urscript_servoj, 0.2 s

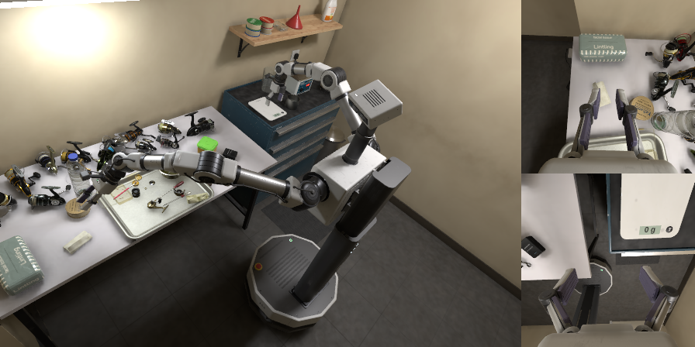R joints 130 0 64 0 -66 0, 680 -248 1000, 0 0 -100, 0 -100 0, 96. L joints 119 46 43 -71 -44 -99, 589 856 961, 13 72 -68, 99 -10 8, 26. Torso joints 587. Camera -225 1028 1940, 40 -60 -70, -69 -70 21
servoj([2.2737, 0.0018, 1.1158, -0.0023, -1.1539, 0.0005]) # right
rq_move(0) # right
servoj([2.0713, 0.8019, 0.7493, -1.2344, -0.7667, -1.7241]) # left
rq_move(186) # left
set_torso([0.587])

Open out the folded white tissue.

servoj([2.2940, 0.0020, 1.0802, -0.0025, -1.2113, 0.0003]) # right
servoj([2.0794, 0.8018, 0.7538, -1.2392, -0.7698, -1.7230]) # left
set_torso([0.565])
